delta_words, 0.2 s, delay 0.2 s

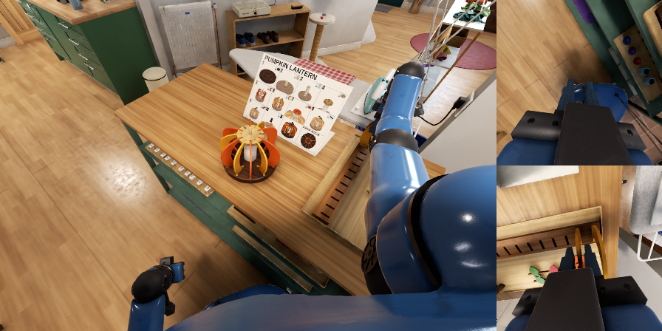R 506 570 617, 0 100 -1, 63 0 78, 22. L -252 792 153, -5 93 37, 99 0 13, 22. Base. Camera 1561, 0 80 60, 100 0 0

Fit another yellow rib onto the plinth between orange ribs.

R down 26 tipaway 0 L right 0 B500500500
